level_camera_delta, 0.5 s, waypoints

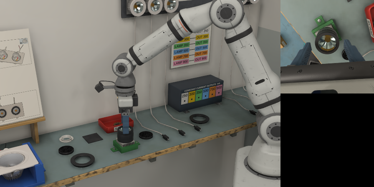R -51 634 1241, 0 100 0, -11 0 99, 73. Camera 724, 0 38 92, 100 0 0

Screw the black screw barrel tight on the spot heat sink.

R500431500500500500537
